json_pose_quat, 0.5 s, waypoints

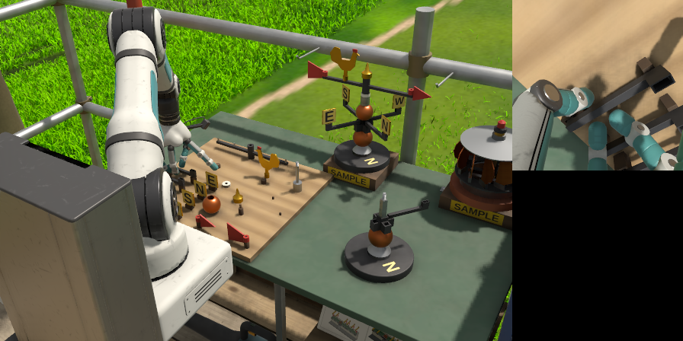R 556 390 51, 0 0 -100, -100 2 0, 23, tips 0 -19 147, 113 -37 129, 11 16 147, -11 16 147, -112 -36 129. Base. Camera -421 -590 901, 68 49 -54, 56 -83 -5
{"arm": {"position": [0.556, 0.390, 0.051], "rotation": [0.000, -0.699, 0.715, -0.002], "gripper": 0.023, "thumb": [0.000, -0.019, 0.147], "index": [0.113, -0.037, 0.129], "middle": [0.011, 0.016, 0.147], "ring": [-0.011, 0.016, 0.147], "little": [-0.112, -0.036, 0.129]}, "base": [0.000, 0.000, 0.000]}

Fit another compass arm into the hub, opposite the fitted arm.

{"arm": {"position": [0.556, 0.390, 0.047], "rotation": [0.001, -0.699, 0.715, -0.002], "gripper": 0.017, "thumb": [0.000, -0.016, 0.147], "middle": [0.009, 0.012, 0.147], "ring": [-0.009, 0.013, 0.147]}}
